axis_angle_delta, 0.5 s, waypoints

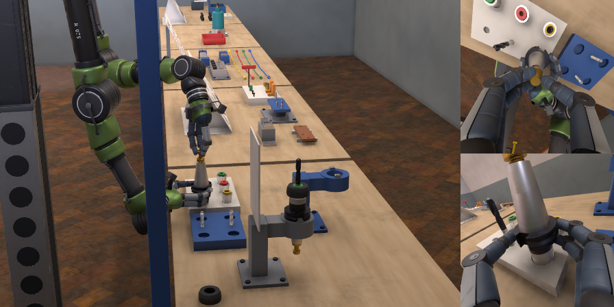R 386 -105 874, 87 49 -4, 48 -86 -14, 51, tips 0 -38 145, 12 35 146, -12 26 146. L 392 -104 993, 0 2 -100, 28 -96 -2, 6, tips 0 13 143, 12 -10 146, -12 -11 146. Base. Camera 152 -1965 1640, 16 93 -33, 98 -18 -1

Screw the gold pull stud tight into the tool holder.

right position: 0.0 0.0 0.0; rotation: 0.77 0.63 0.02 0.2; gripper: 3.6; thumb: 0.0 3.0 -0.8; index: 0.0 -2.9 -0.8; middle: 0.0 -2.4 -0.9
left position: -0.1 -0.1 0.1; rotation: -0.03 0.00 -1.00 31.9; gripper: 0.0; thumb: 0.0 -0.8 -0.3; index: 0.0 0.7 -0.3; middle: 0.0 0.7 -0.3
base: 0.0 0.0 0.0
